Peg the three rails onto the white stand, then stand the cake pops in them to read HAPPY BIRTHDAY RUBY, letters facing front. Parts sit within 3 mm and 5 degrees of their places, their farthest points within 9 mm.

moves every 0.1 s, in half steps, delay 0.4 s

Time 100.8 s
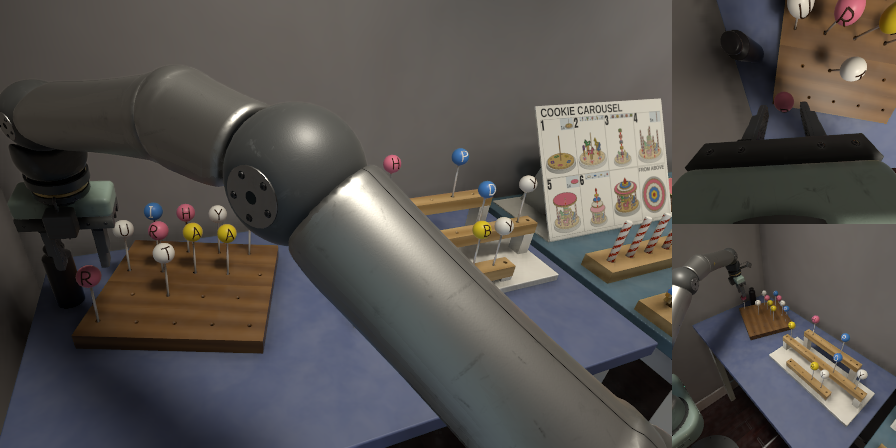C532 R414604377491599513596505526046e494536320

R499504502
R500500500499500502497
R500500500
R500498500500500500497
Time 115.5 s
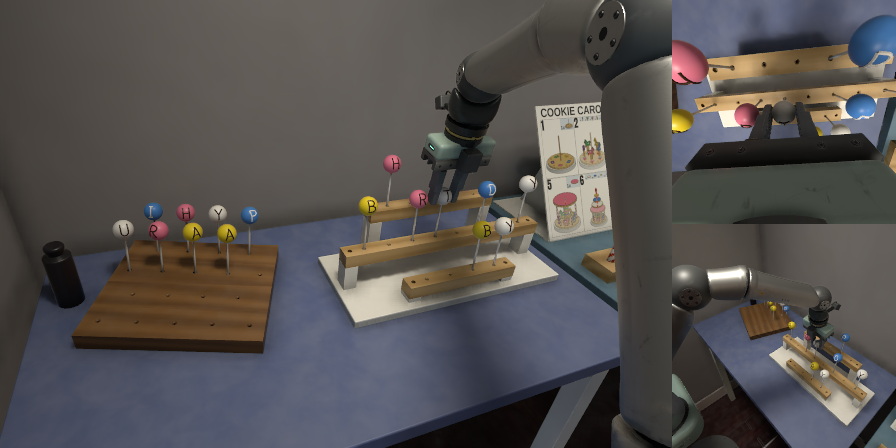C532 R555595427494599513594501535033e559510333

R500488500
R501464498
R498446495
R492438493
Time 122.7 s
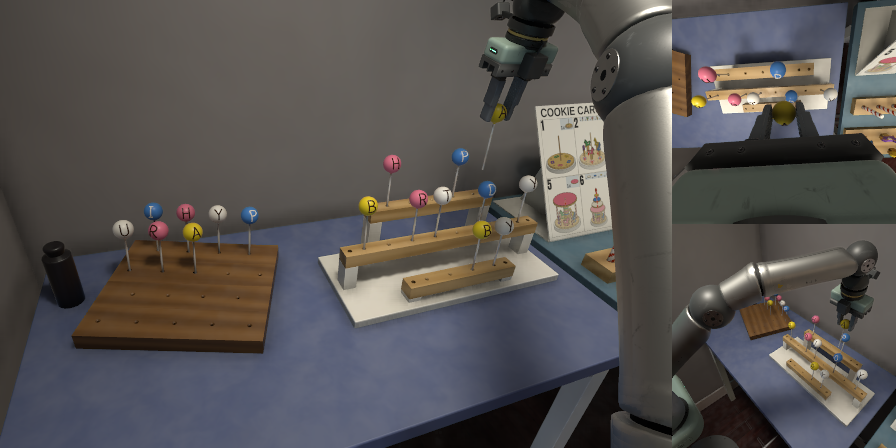C532 R577560439492599512593502538033e569520343

R511584498
R505558498500502500500
R501530498
hold
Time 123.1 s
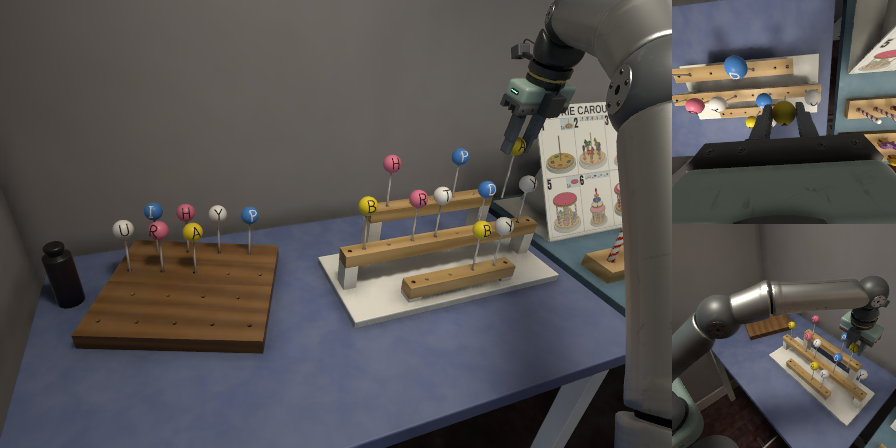C532 R589577441493599513593502536033e575523345

R498500499
hold
hold
R500508500499500497500
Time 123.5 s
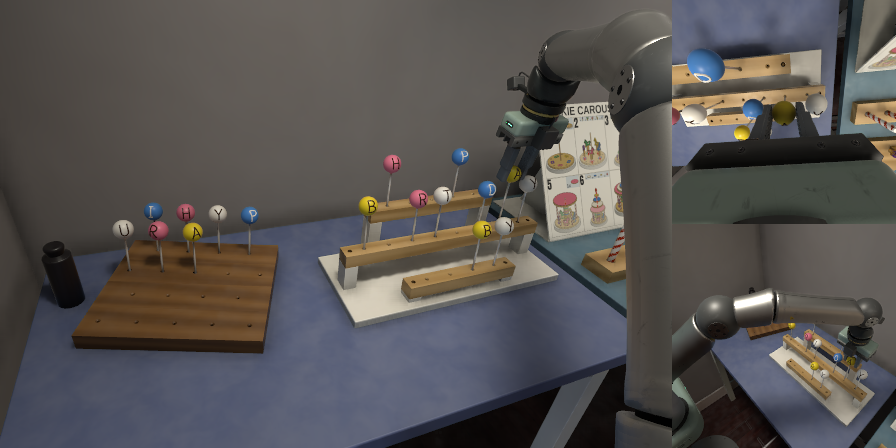C532 R590589441494599513594502535033e576523345

R500516500
R500520500
R501518498
R501522498
R500524500
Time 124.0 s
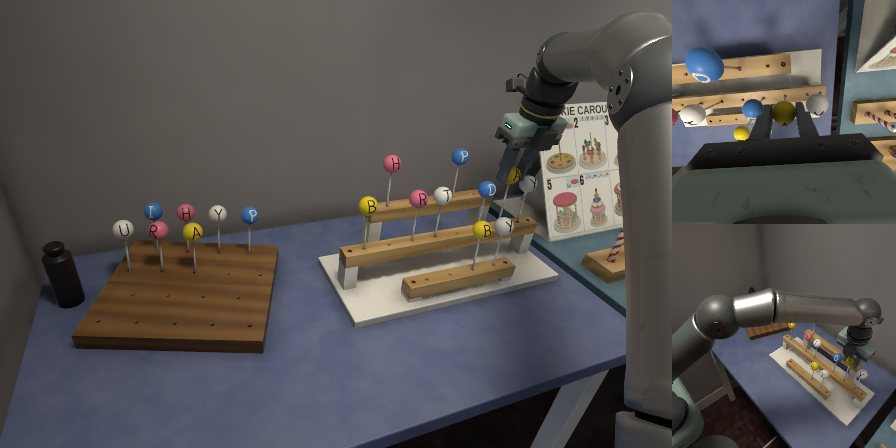C532 R590590441495599512594501535033e575523345

R500516500
R500506500
hold
hold
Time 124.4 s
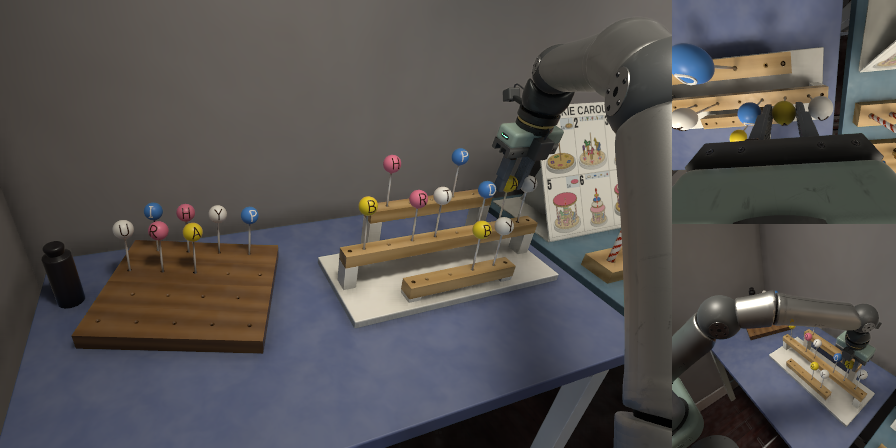C532 R590594441495599512594501535033e575523345

R500504500500500500510
R500504500500500500506
hold
hold
R500484500
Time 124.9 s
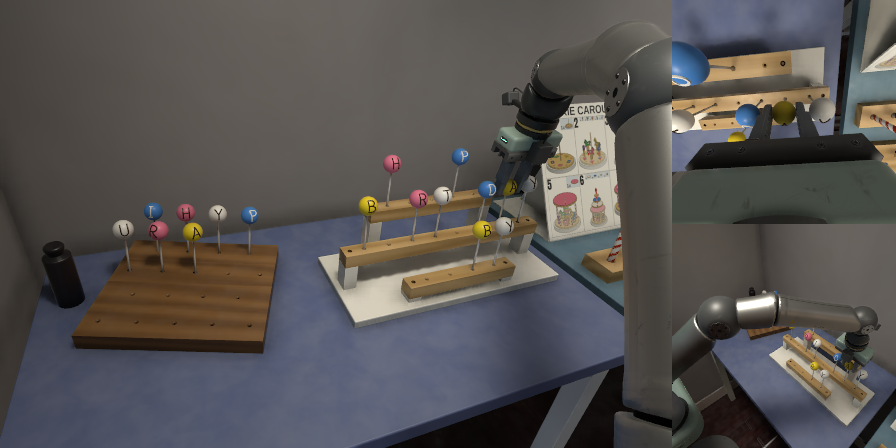C532 R590595440495599512594501535033e575524346

R501462498
R498444495
R490436492500498500500
R469438490
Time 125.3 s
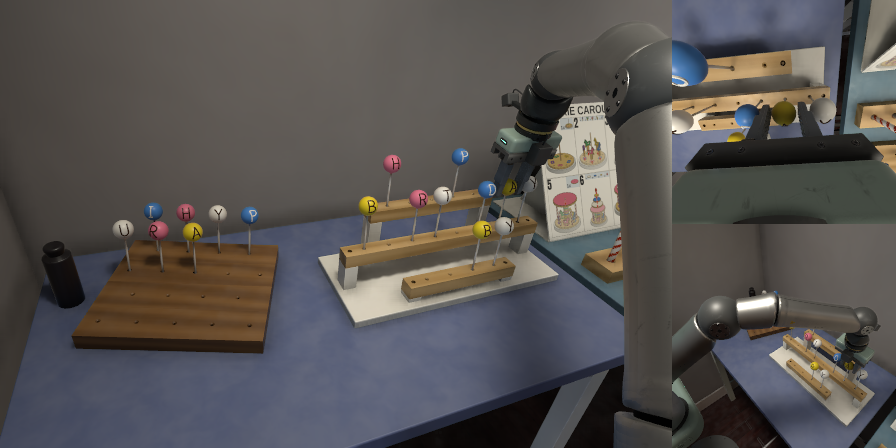C532 R590596440495599512594501535039e575524346

R440444483500496500500
R415456480499496502500
R404468478499496502500
R399482478499494502500
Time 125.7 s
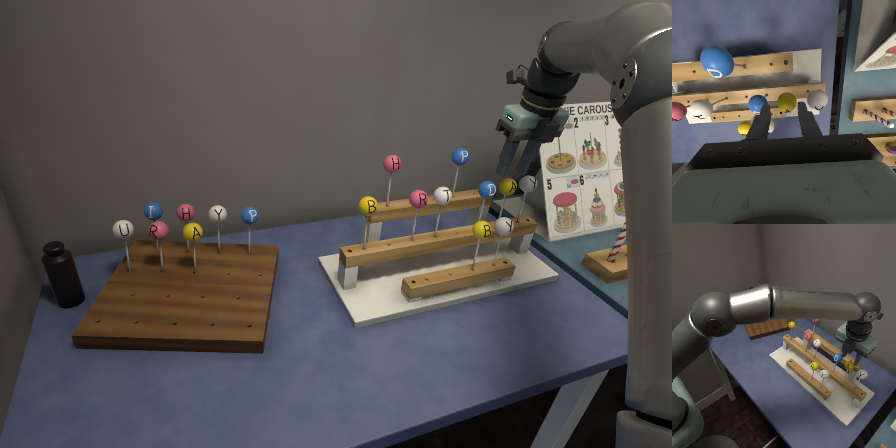C532 R588583439495599512593500536039e575521344

R395490476500492500500
R395496477500494500500
R395500477499494502500
R395502477499492502500
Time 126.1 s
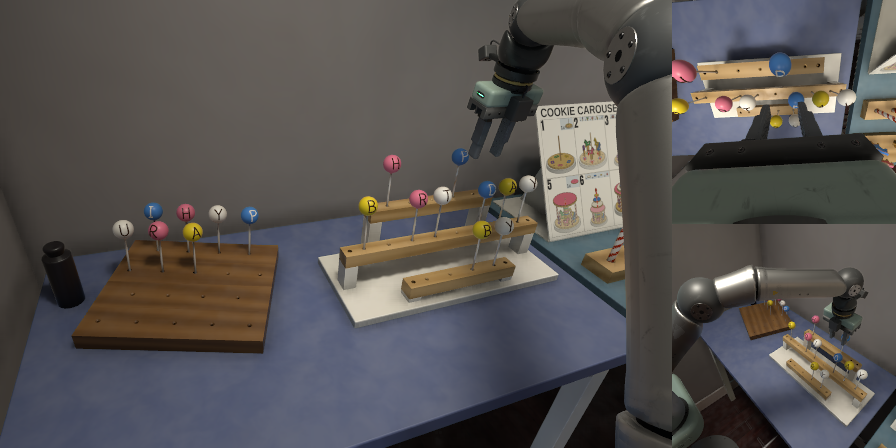C532 R569575435493599512592501539039e567515338

R395506477499492502500
R395506477501492503500
R397508477501492503500
R395510477499492502507
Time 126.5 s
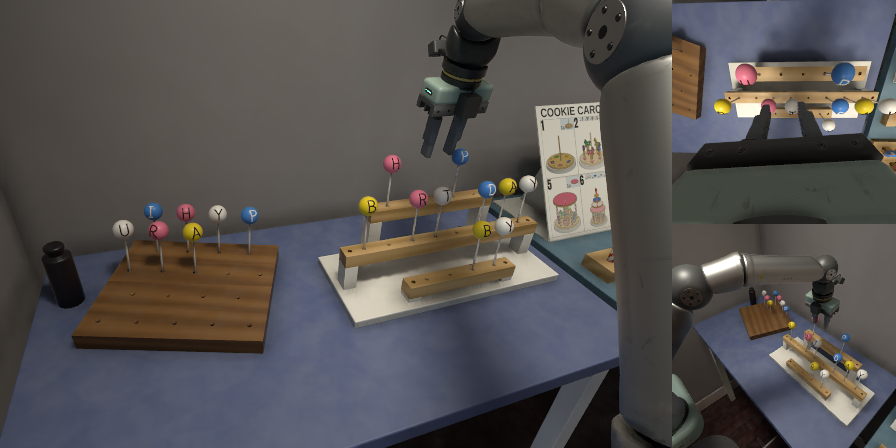C532 R546574430492599512590502544039e559510333

R397510479499492502500
R397512479499492502500
R397512477501492503500
R395514478501492503500
